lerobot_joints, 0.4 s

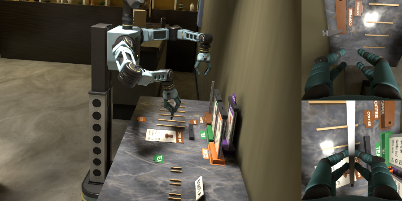R joints 44 71 -72 135 -128 66 -107, 371 -188 129, 26 19 -95, 96 -14 24, 6, tips 19 -11 129, 19 11 130, -19 11 130, -19 -11 130. L joints 95 30 -92 82 -86 91 -125, 533 121 278, 1 0 -100, -100 -4 -1, 25, tips 19 21 131, 19 -21 131, -19 -21 131, -19 21 131. Torso joints 731. Base. Camera 397 -1897 782, -9 94 -34, 99 11 5
{"right_j1.pos": 44.3, "right_j2.pos": 71.0, "right_j3.pos": -72.1, "right_j4.pos": 135.2, "right_j5.pos": -128.0, "right_j6.pos": 65.8, "right_j7.pos": -106.7, "right_grip.pos": 5, "right_thumb_x.pos": 18.5, "right_thumb_y.pos": -11.3, "right_thumb_z.pos": 129.3, "right_index_x.pos": 18.6, "right_index_y.pos": 11.0, "right_index_z.pos": 129.9, "right_middle_x.pos": -18.6, "right_middle_y.pos": 11.2, "right_middle_z.pos": 130.1, "right_ring_x.pos": -18.6, "right_ring_y.pos": -11.1, "right_ring_z.pos": 129.9, "left_j1.pos": 94.8, "left_j2.pos": 29.7, "left_j3.pos": -91.6, "left_j4.pos": 82.4, "left_j5.pos": -86.5, "left_j6.pos": 90.8, "left_j7.pos": -125.0, "left_grip.pos": 23, "left_thumb_x.pos": 18.7, "left_thumb_y.pos": 21.1, "left_thumb_z.pos": 131.4, "left_index_x.pos": 18.6, "left_index_y.pos": -20.5, "left_index_z.pos": 130.9, "left_middle_x.pos": -18.6, "left_middle_y.pos": -20.8, "left_middle_z.pos": 130.7, "left_ring_x.pos": -18.6, "left_ring_y.pos": 20.5, "left_ring_z.pos": 130.8, "t1.pos": 731.1, "forward.pos": 0.0, "left.pos": 0.0, "turn_left.pos": 0.0}

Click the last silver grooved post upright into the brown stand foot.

{"right_j1.pos": 40.2, "right_j2.pos": 75.7, "right_j3.pos": -70.4, "right_j4.pos": 125.1, "right_j5.pos": -108.1, "right_j6.pos": 28.0, "right_j7.pos": -123.9, "right_grip.pos": 0, "right_thumb_x.pos": 18.5, "right_thumb_y.pos": 17.9, "right_thumb_z.pos": 111.1, "right_index_x.pos": 18.6, "right_index_y.pos": -33.6, "right_index_z.pos": 87.6, "right_middle_x.pos": -18.6, "right_middle_y.pos": -33.6, "right_middle_z.pos": 87.7, "right_ring_x.pos": -18.6, "right_ring_y.pos": 33.1, "right_ring_z.pos": 91.4, "left_j1.pos": 94.8, "left_j2.pos": 29.6, "left_j3.pos": -91.6, "left_j4.pos": 82.2, "left_j5.pos": -86.5, "left_j6.pos": 90.8, "left_j7.pos": -125.0, "left_grip.pos": 23, "left_thumb_x.pos": 18.7, "left_thumb_y.pos": 21.0, "left_thumb_z.pos": 131.4, "left_index_x.pos": 18.6, "left_index_y.pos": -20.8, "left_index_z.pos": 131.3, "left_middle_x.pos": -18.6, "left_middle_y.pos": -21.1, "left_middle_z.pos": 130.8, "left_ring_x.pos": -18.6, "left_ring_y.pos": 20.6, "left_ring_z.pos": 130.7, "t1.pos": 731.1, "forward.pos": 0.0, "left.pos": -0.1, "turn_left.pos": 0.0}
